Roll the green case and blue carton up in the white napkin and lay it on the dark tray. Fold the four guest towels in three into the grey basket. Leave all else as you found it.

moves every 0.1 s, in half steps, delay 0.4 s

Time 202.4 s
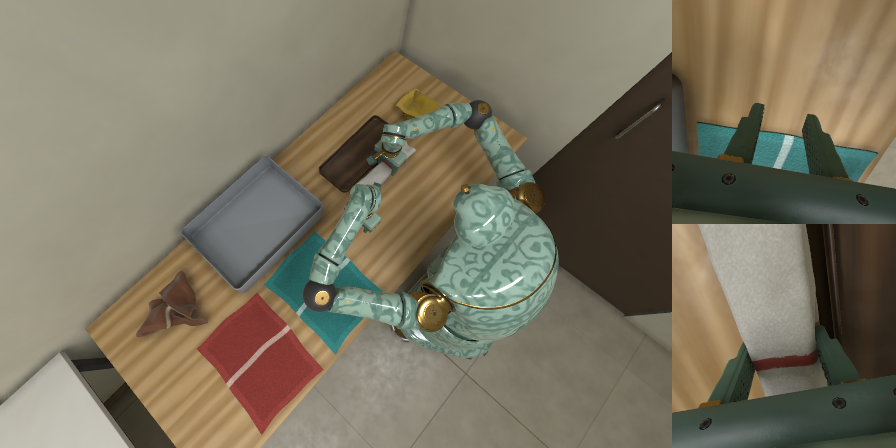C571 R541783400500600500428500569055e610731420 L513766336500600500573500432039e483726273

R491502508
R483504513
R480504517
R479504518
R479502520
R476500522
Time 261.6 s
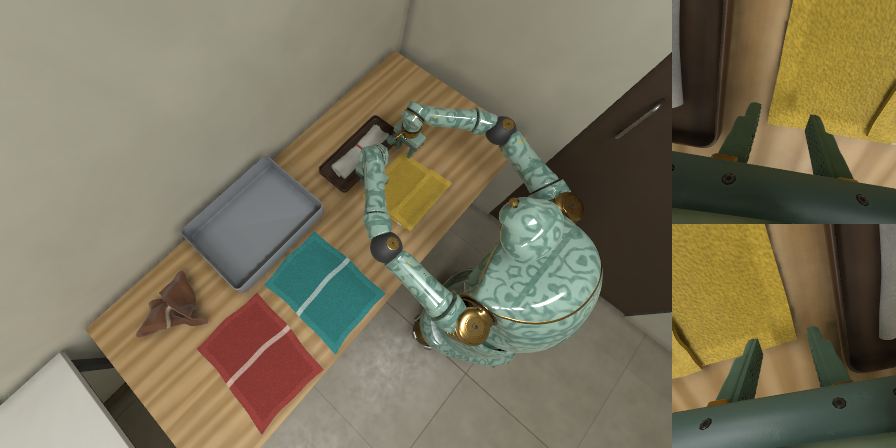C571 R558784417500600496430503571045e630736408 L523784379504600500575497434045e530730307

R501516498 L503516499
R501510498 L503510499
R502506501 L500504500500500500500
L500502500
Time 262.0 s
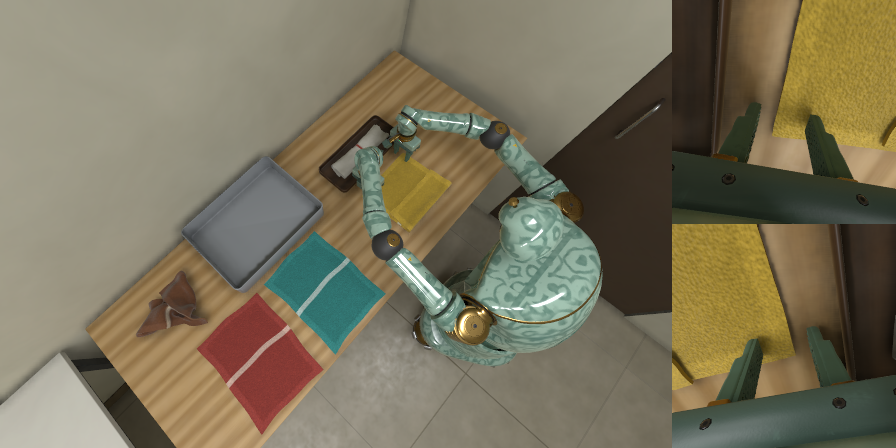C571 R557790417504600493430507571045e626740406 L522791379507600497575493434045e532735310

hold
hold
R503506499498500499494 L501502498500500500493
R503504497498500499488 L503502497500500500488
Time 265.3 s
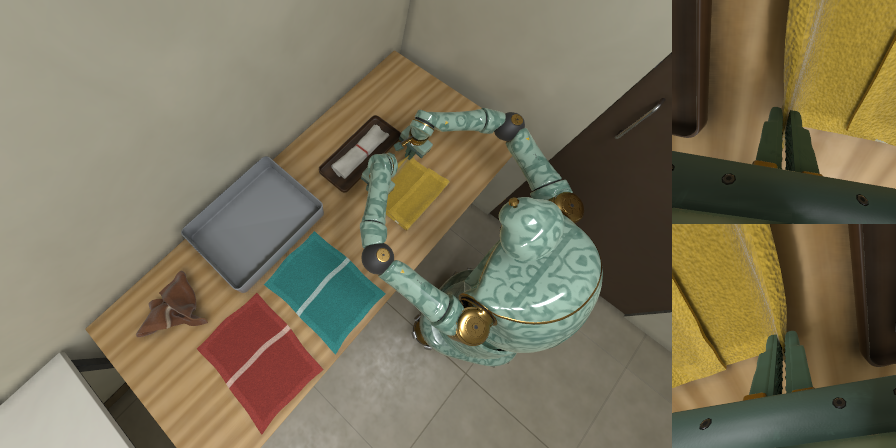C571 R563781412493600503431494572005e637737412 L528782373497600506575506434005e524730299

R527480475511500512500 L529480476511500512500
R530484474511500512500 L530484472513500513500
R530486472511500512500 L531486470513500513500
R530490472513500513500 L530492472513500513500
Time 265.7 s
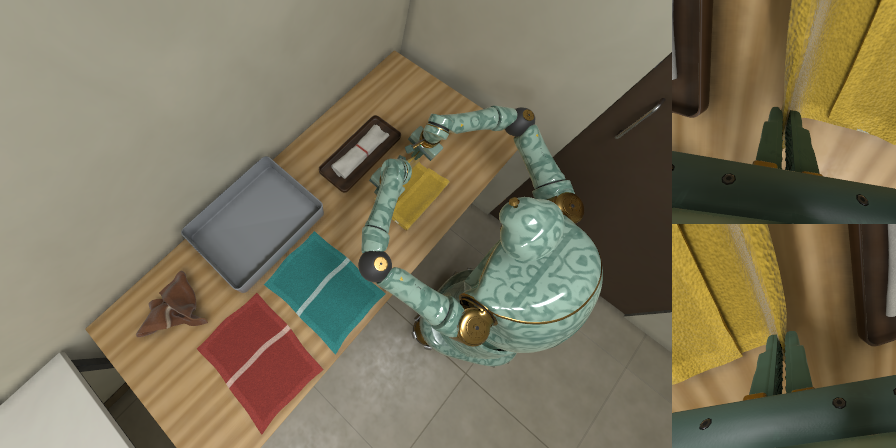C571 R568775408485598511431482571005e645734415 L532776369489598514574518435005e521725293

R530494474512500514500 L530496474513500513500
R530502472512500514500e530516510 L530502474512500514500
R532510473512500514500 L530510474512500514500
R530518474513500513500 L528518473512500514500
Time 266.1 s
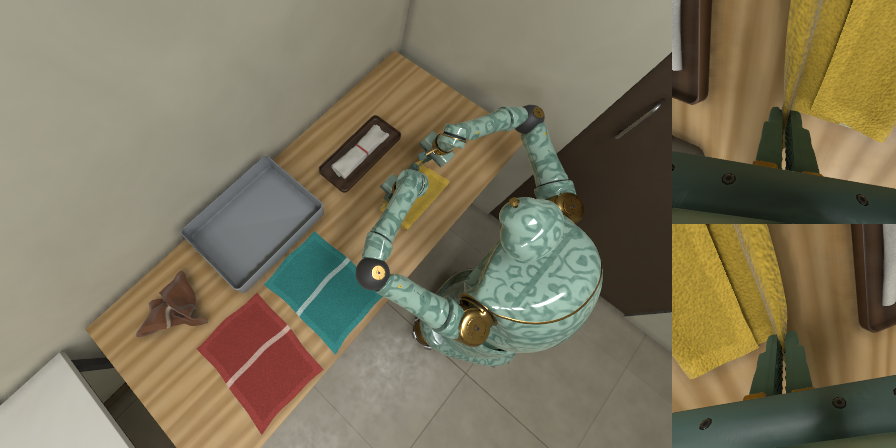C571 R574772402476595519434470569005e652734417 L539772364480595523572530437005e519723287

R527522475513500513500 L527522475515500513500
R525524476513500513500 L525524476513500513500
R524526478513500513500 L523526480511500512500
R523530482511500512500 L521530482511500512500
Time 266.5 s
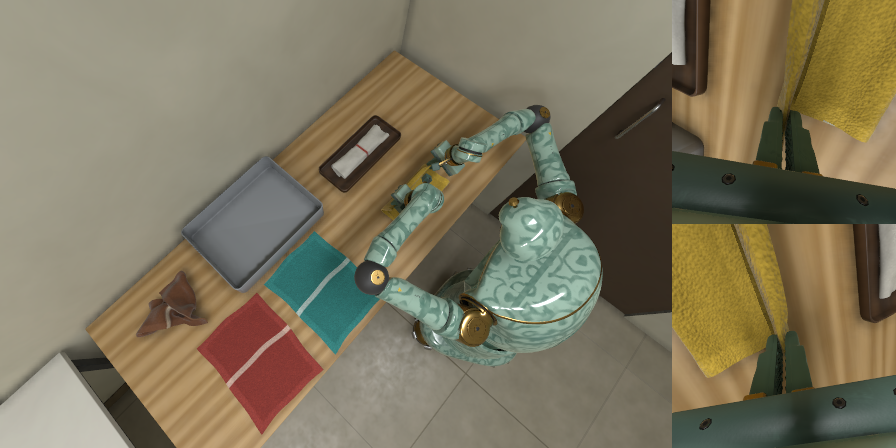C571 R580773397466590528438456565005e659736419 L545774358471590532568543441005e518721284

R520532483510500509500 L518532483511500512500
R514526488508500509500 L515526486508500509500
R509520490506500506500 L509518490504500506500
R506510494 L506510496503500503500
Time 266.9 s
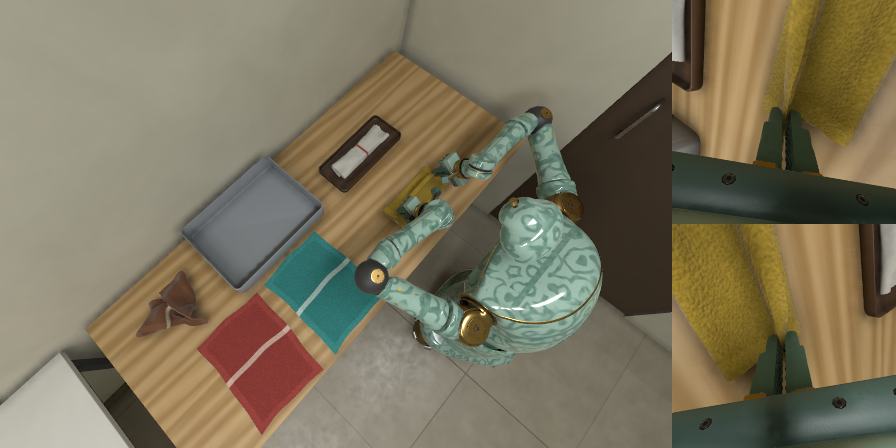C571 R585779392458583536443445560005e662738419 L550779354462584540563555445005e518722284

hold
hold
hold
R500498500500500500519 L501498498500500500519
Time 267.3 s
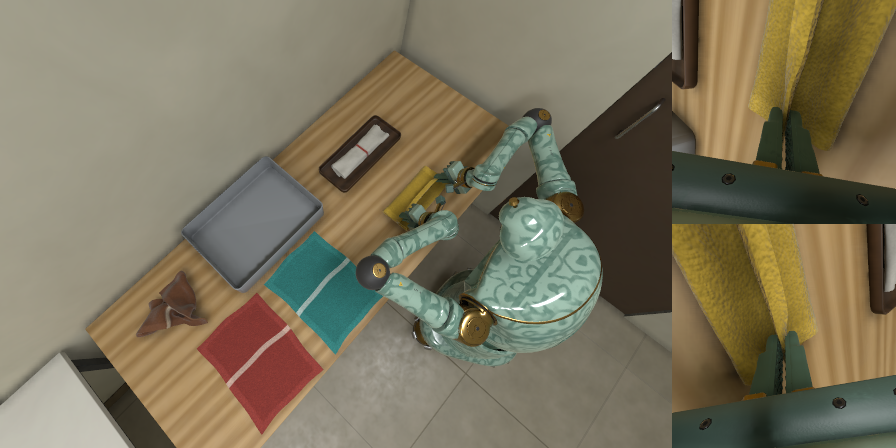C571 R587784390454579541446439557005e663741420 L553785351458579544560561448005e519723287

hold
hold
L500500500
hold
hold
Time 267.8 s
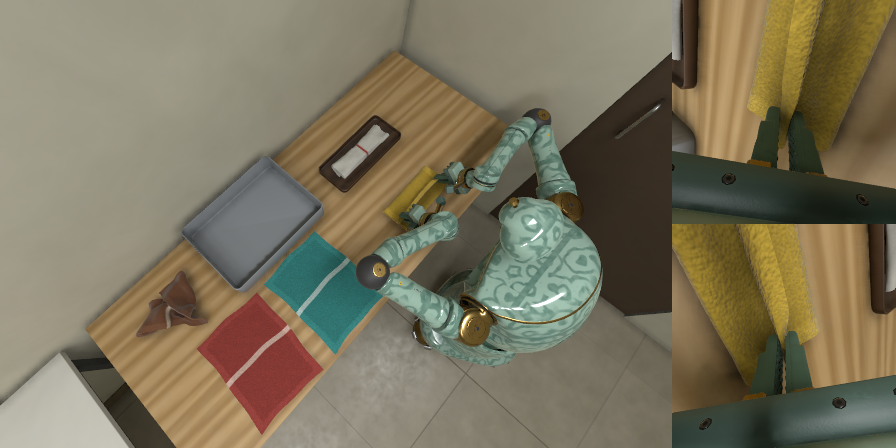C571 R588784390454579541446439557011e663742420 L553785351458579544560561449024e519723288

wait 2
R506498496497500497503 L506496496497500497503
R511496491492500493509 L511496491492500493509
R517494487487500487500 L517494487487500487500
R519496487485500482507 L518494485484500484507
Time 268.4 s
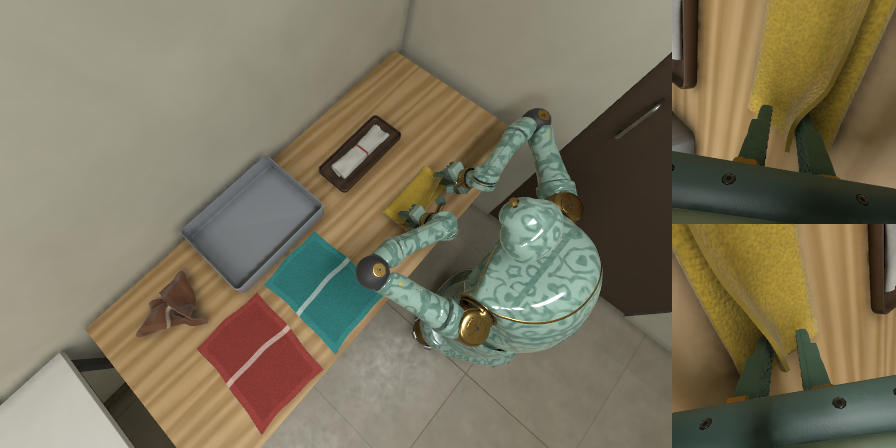C571 R587784390454579541446439557024e663742420 L553785351458579544560561449024e519723288

R514496488483500482500 L514496488483498482500
R511498491483500482506 L513500492483500482506
R511498493483500482500 L511500493483500482500
R511498493483500482507 L511500493483500482507
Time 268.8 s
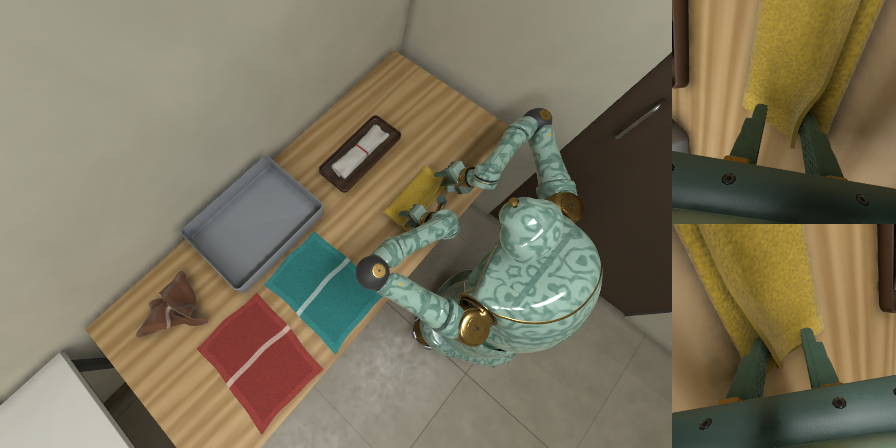C571 R590784388458583536443445561033e664741420 L555784350462583540563555445033e519723287

R508498494485500482500 L509500492483500482500
R508500496485500482503 L508500494483500482500
R506500496488500486500 L506500496488500486500
R505500497490500491500 L505500497490500491500
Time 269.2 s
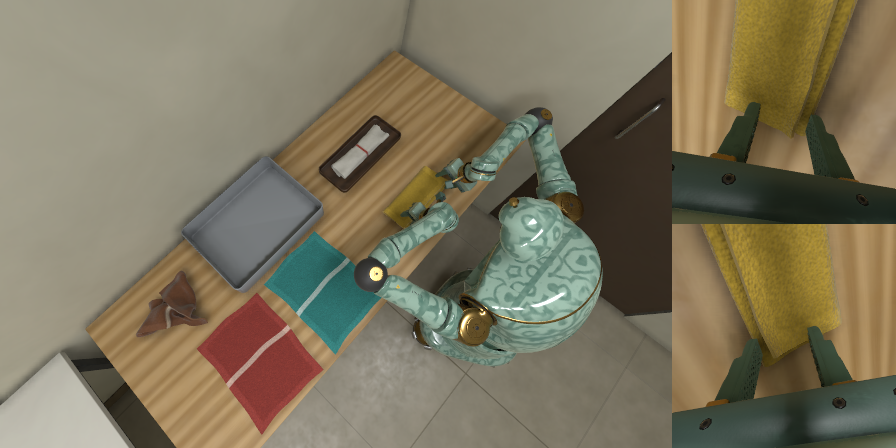C571 R592783387470592525436461566046e663740420 L557784348473592529569540440046e518725286

hold
L503498499498500499503
R501498498500500500500 L501498498
hold
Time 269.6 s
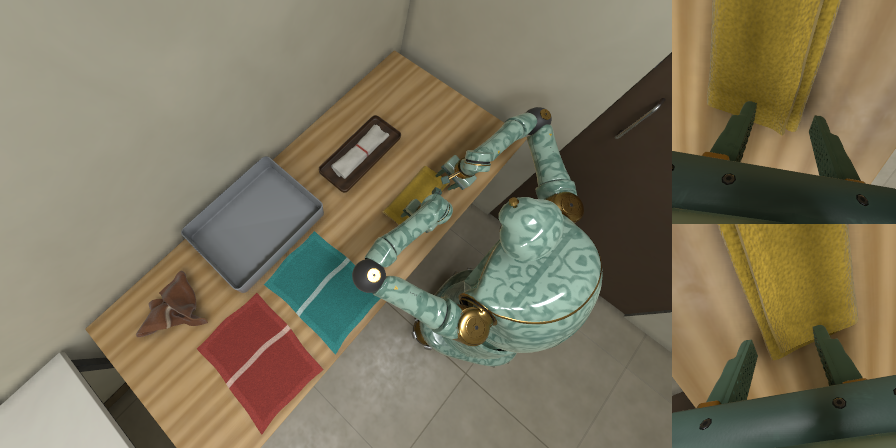C571 R594783386481597515432476570056e662740420 L559784347485597518573524436053e517727286

hold
hold
R500504500 L500504500
R500510500 L500508500
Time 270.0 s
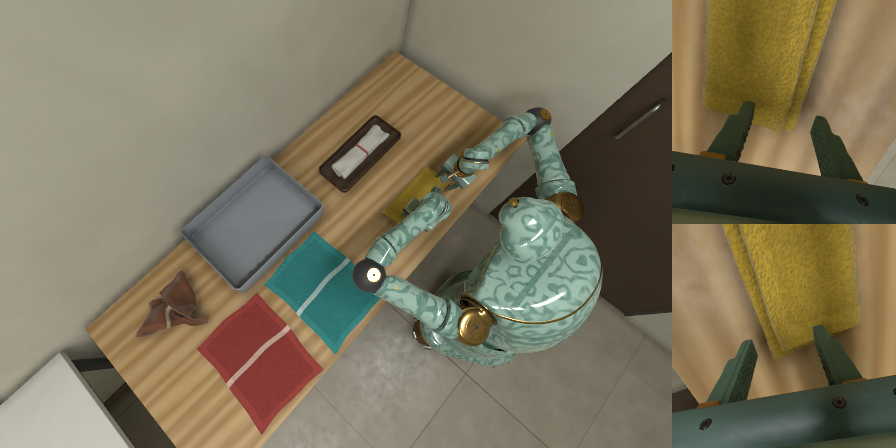C571 R594783385483598512432479570056e662740420 L559784347487598516573521435056e517727286

R501514498499500497500 L500514500499500497500
R503516499 L501516498
R503518499 L501518498
R503518499498500499500 L500518500498500499500
R501518498 L500520500
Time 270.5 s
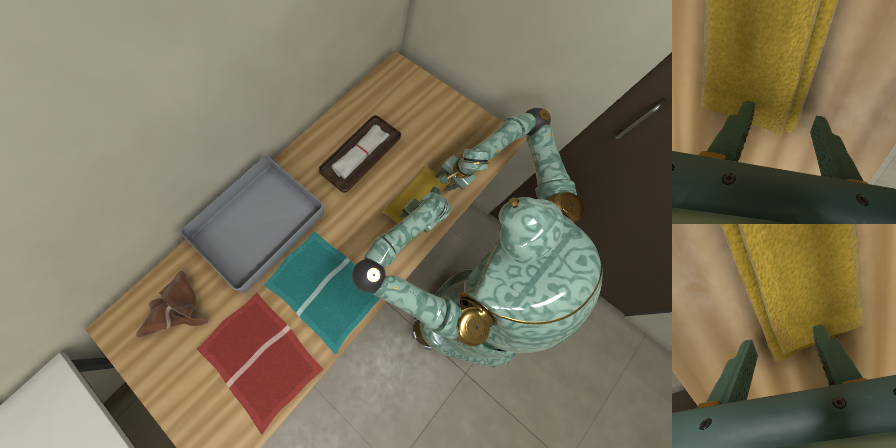C571 R594785385483598512432479570056e662741420 L559785347487598516573520435056e517728286

R501518498499500497500 L500518500499500497500
R501514498 L503514499
R501508498 L501508498
R502504501 L501508498
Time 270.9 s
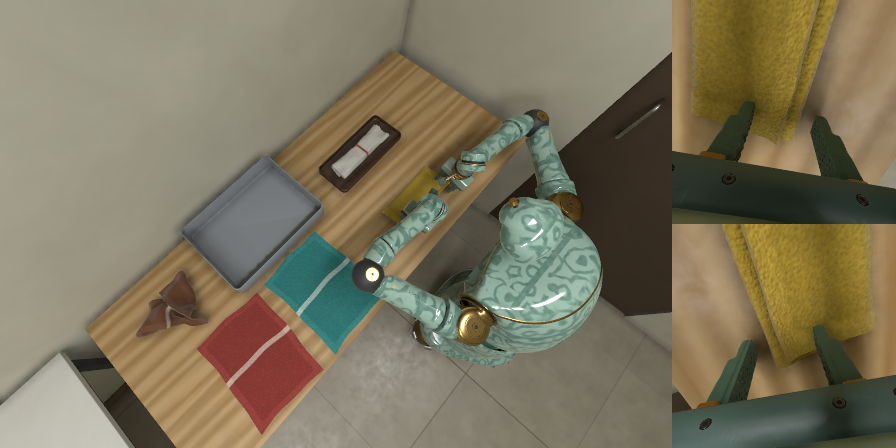C571 R594789385484598511432481571056e662743420 L559789347488598515574519435056e516731287

hold
hold
R497502503501500503491 L497506503503500503491
R494502506506500506484 L494504504506500508484
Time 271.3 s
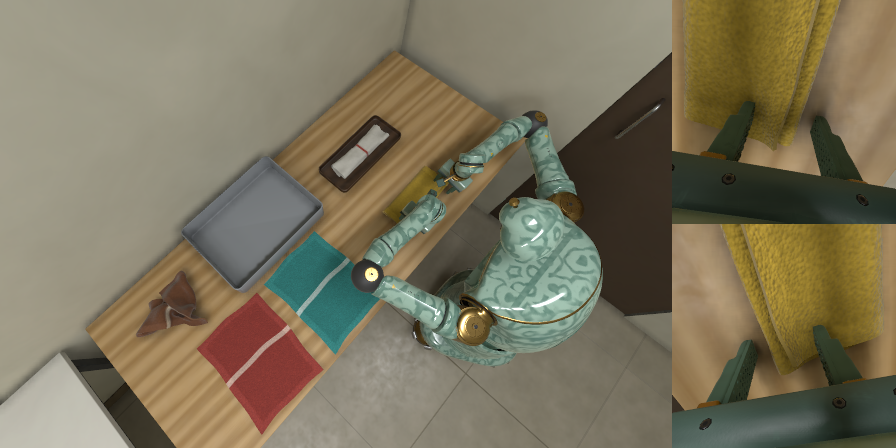C571 R594791385485598511432482571056e661744420 L559791347489598515574518435056e516732287

R493502508508500509500 L491502508508500509500
R494502506508500509491 L491502508510500509491
R494502506508500509500 L491504510510500509490
R494502506510500509496 L494502506510500509496
R494502506510500509500 L494502506510500509500
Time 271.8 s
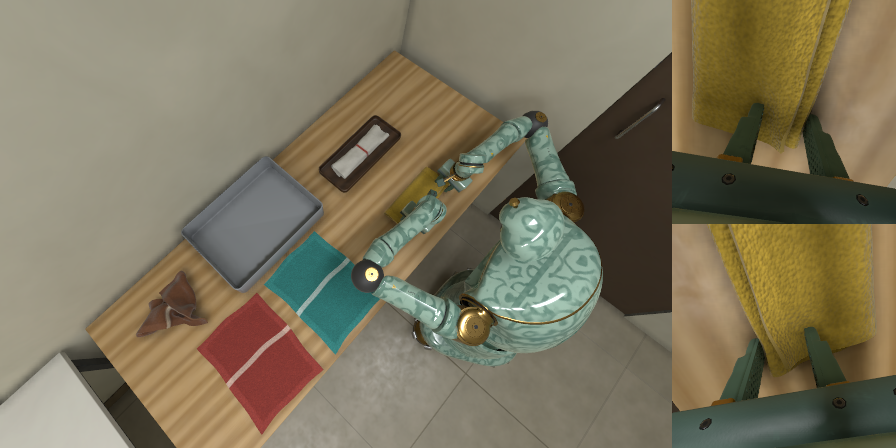C571 R593791386484598512432480571040e662745420 L558792347487598516573520435040e516732287

R494502504508500509496 L494504506510500509496
R494504506508500509500 L491504508510500509500
R494502504510500509497 L494504506510500509497
R494504506510500509500 L494504504508500509500
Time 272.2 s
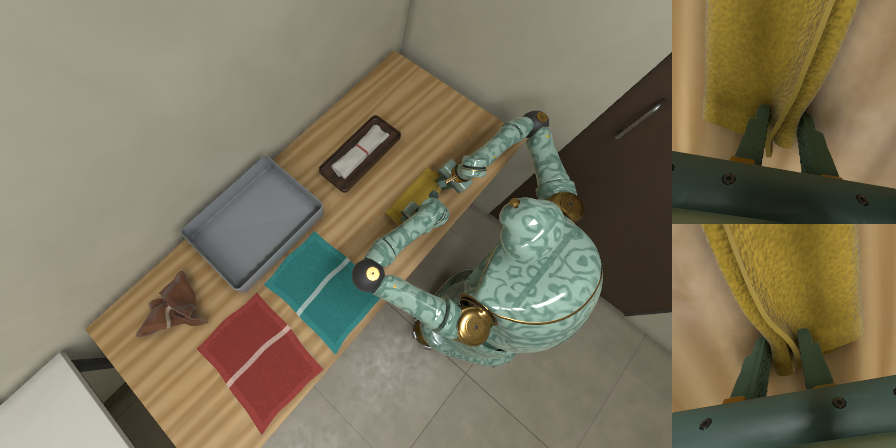C571 R592791387477596518434471569028e663745420 L557791348481596522572528437028e517731287

R494502504507500511496 L494504504508500509496
R494504504508500509500 L494504506510500509500
R495504503510500509496 L494504504510500509496
R494504504510498509500 L494504504510500509500
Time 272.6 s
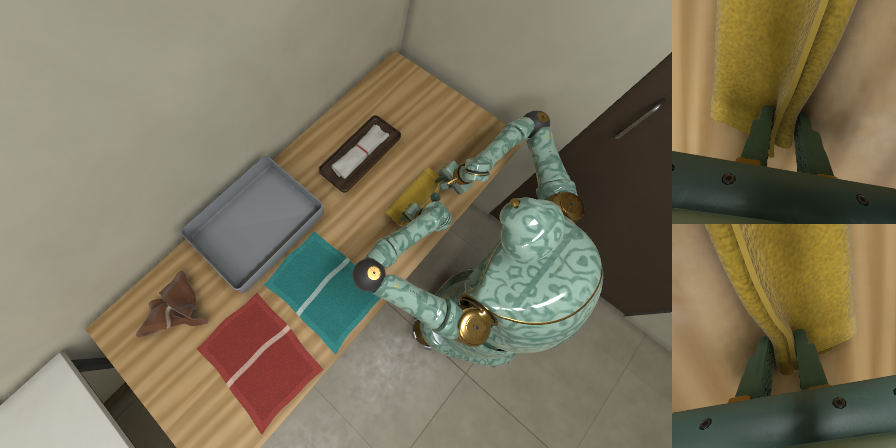C571 R592791387472593524436463567022e663745420 L557791349475593527570537439022e517730287

R497502503507500511494 L494504504510500509493
R494504504508500509500 L494506504510500509500
R497502501506500506493 L497504503508500509493
R497504501504500506493 L497504503504500506493
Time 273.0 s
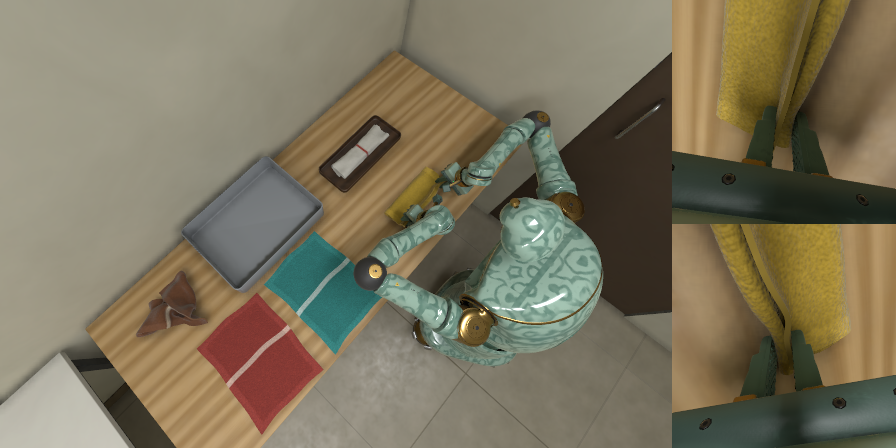C571 R591791388466589530438455565016e664745420 L556791350469589533568545441016e518729288

R499504502503500505500 L497504503505500504494
L497504503503500503494
R500504500500500500500 L497504501502500501495
L497504501500500500500
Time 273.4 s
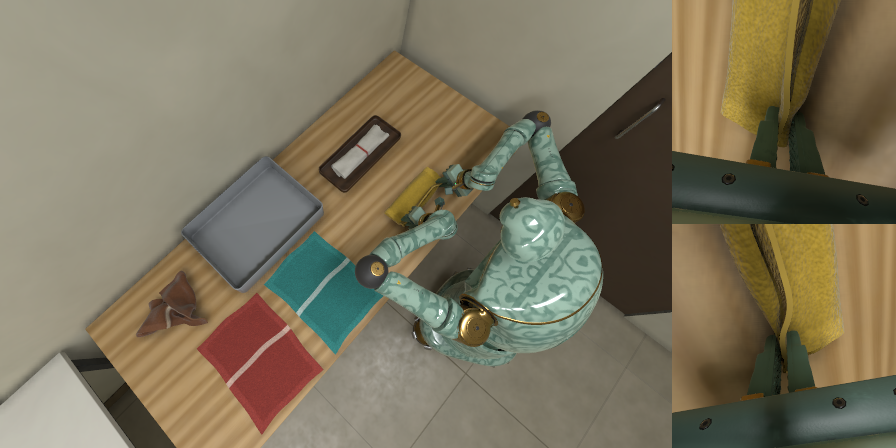C571 R591791388460585535441448562008e664745420 L556791350464585538565552445012e519727289

hold
hold
hold
R499498502 L497498501
